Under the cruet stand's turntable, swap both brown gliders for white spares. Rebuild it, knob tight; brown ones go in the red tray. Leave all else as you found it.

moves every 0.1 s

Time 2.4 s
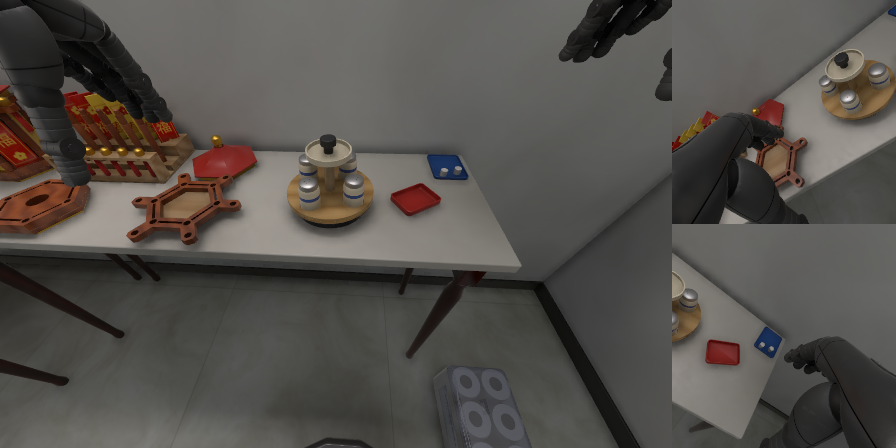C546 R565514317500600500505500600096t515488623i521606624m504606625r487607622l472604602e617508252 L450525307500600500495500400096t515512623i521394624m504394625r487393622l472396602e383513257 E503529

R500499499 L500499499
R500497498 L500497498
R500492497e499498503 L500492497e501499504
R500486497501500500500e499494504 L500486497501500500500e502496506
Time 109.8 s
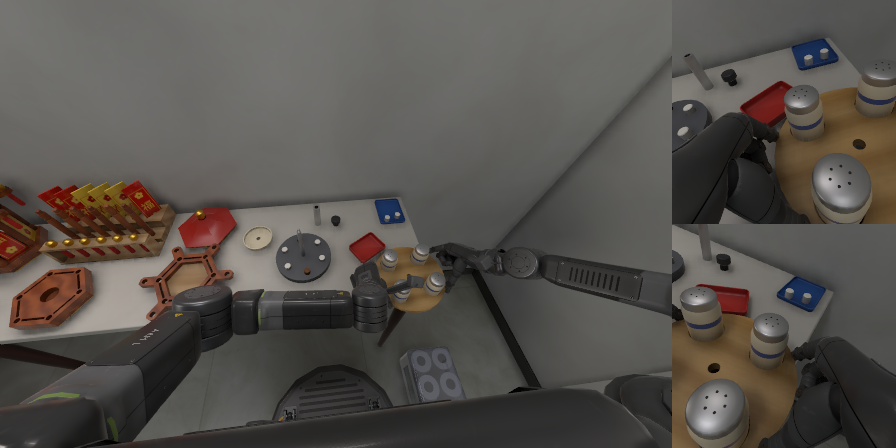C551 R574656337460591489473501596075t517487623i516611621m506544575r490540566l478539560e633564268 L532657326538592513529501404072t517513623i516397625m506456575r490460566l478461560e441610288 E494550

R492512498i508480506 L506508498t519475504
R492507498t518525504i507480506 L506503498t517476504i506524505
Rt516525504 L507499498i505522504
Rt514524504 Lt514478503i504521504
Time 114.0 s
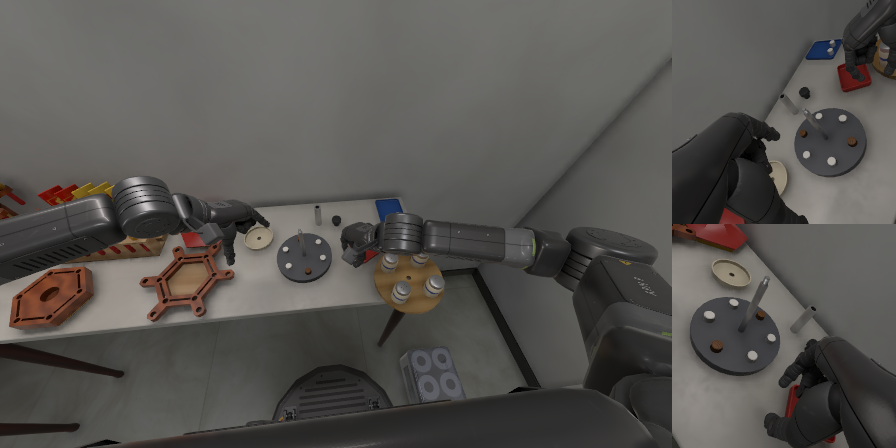C551 R509637336492600495449501586018t515523624i515570626m506544574r490540566l478539560e604584303 L449611332506600497449500414072t515512623i515394624m506456575r490460566l478461560e372557264 E494550

R450519497504496495500e449519522 L459492504503512504500
R453519499504496496500e452518516 L470499502502510504500
R458520499503496497500e456516511 L482505501502507503500
R465518500502496498500 L492508501501504502500
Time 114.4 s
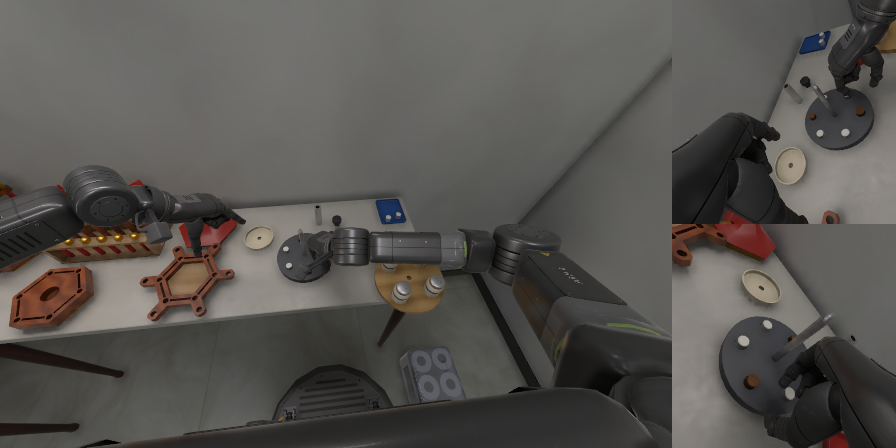C551 R489646336499600499443500583018t515523624i515570626m506544574r490540566l478539560e583591310 L435610333501600500437501422072t515512623i515394624m506456575r490460566l478461560e369555256 E494550

R476513501501497499500 L498505500
R486508501
R495504501
hold
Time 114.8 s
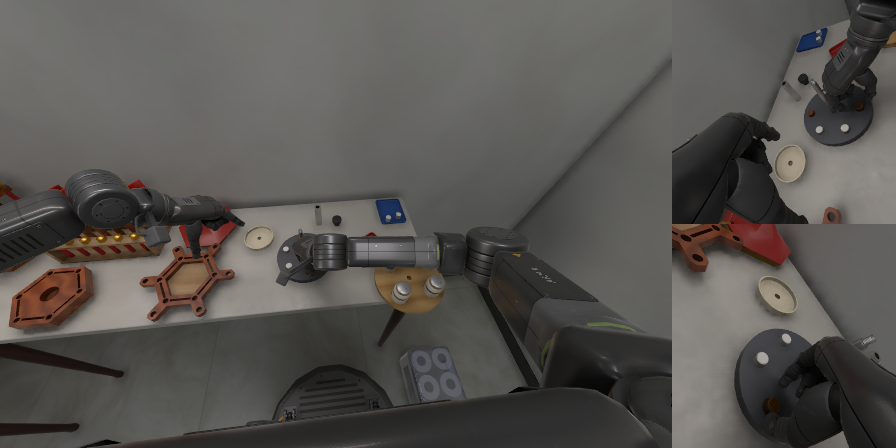C551 R481651337500600500441500581018t515523624i515570626m506544574r490540566l478539560e575594311 L434612333500600500436500423072t515512623i515394624m506456575r490460566l478461560e369556256 E494550

R501499499
hold
hold
hold
R503499499 L503499499
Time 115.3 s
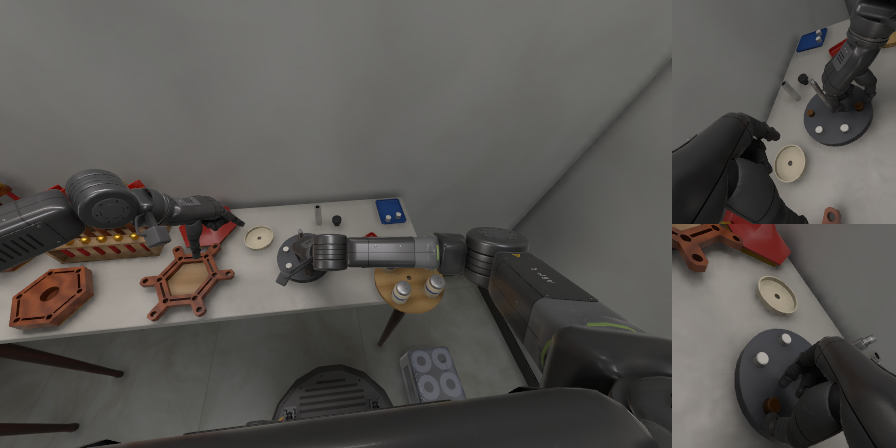C551 R481651337500600500441500581018t515523624i515570626m506544574r490540566l478539560e575594311 L434612333500600500436500423072t515512623i515394624m506456575r490460566l478461560e369556256 E494550

hold
hold
hold
R502503500
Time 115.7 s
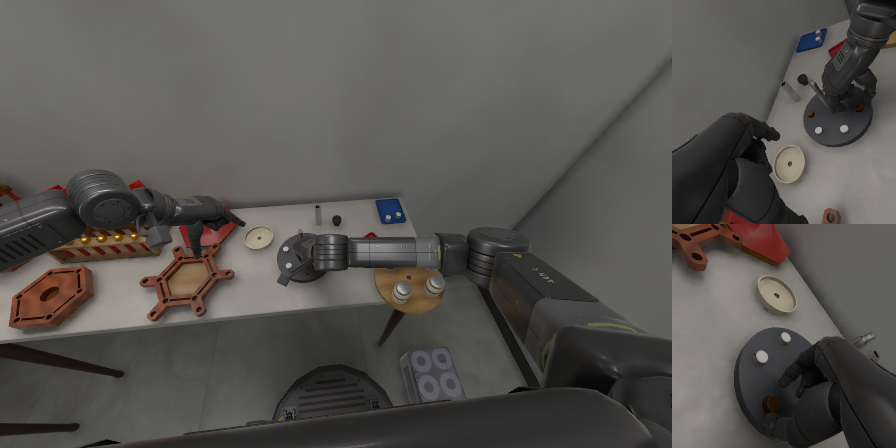C551 R481651337500600500441500581018t515523624i515570626m506544574r490540566l478539560e575594311 L435612333500600500436500423072t515512623i515394624m506456575r490460566l478461560e369556256 E494550

R502506500
R502507500
R501506499
R501503499
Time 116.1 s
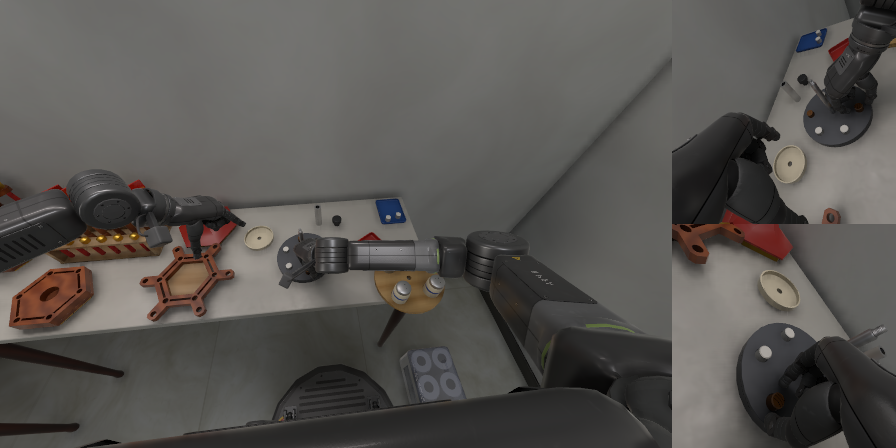C551 R482654337500600500441500581018t515523624i515570626m506544574r490540566l478539560e575596310 L435612333500600500436500423072t515512623i515394624m506456575r490460566l478461560e369556256 E494550

hold
hold
Rt500505500i500494500
hold
Rt500505500i500493500
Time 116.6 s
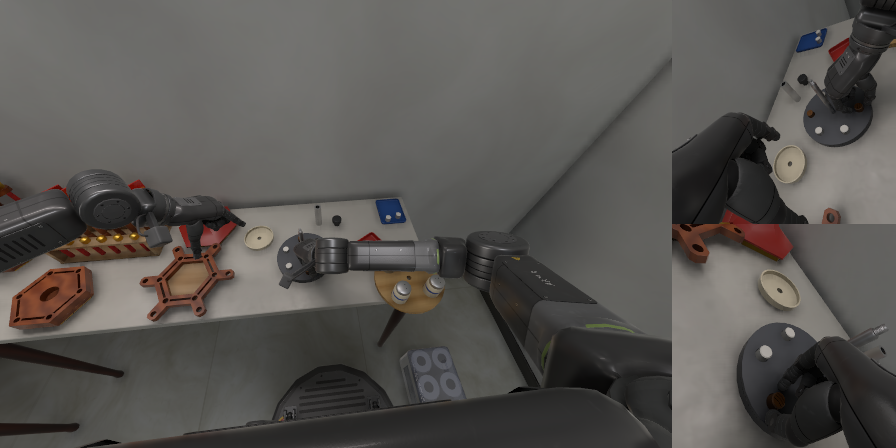C551 R482654337500600500441500581012t515527624i515565626m506544574r490540566l478539560e575596310 L435612333500600500436500423072t515512623i515394624m506456575r490460566l478461560e369556256 E494550

Rt500505500i500493500
Rt500504500i500493500
Rt500504500i501493500
Ri501495498
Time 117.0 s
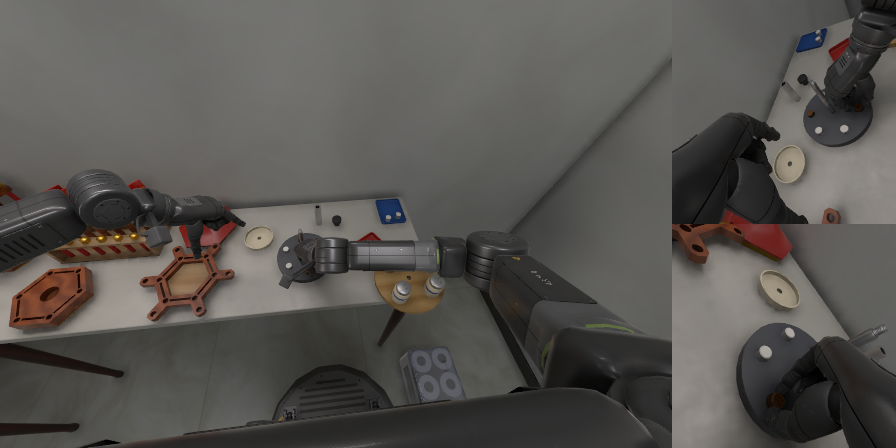C551 R482654337500600500441500581007t515530625i515560627m506544574r490540566l478539560e575596310 L435612333500600500436500423072t515512623i515394624m506456575r490460566l478461560e369556256 E494550

R501499499500499500500t501507498i502492497m500500498r500500498l501500498
Rt501512496i502489495m500500497r500500497
Rt501513496i501489496m500500497l501500497
Rt501513496i501488496m500500497r500500497
